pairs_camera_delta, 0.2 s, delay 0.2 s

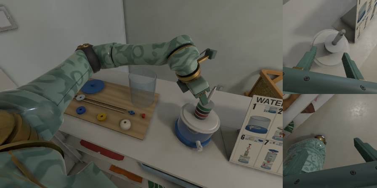R 438 538 302, 0 74 67, 72 46 -52, 110. L 219 5 437, 56 53 64, 19 67 -72, 61. Base. Head 36 42. Camera 1337, 0 -74 -67

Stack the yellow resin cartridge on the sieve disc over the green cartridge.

R: position x=+0 y=+0 z=+0 rotation rx=+0.0 ry=+0.0 rz=+0.0 | L: position x=-104 y=+1 z=+51 rotation rx=-0.2 ry=-0.1 rz=+0.2 | base forward=+0 left=+0 turn_left=+0.0 | head pan=-0.1 tilt=+0.0
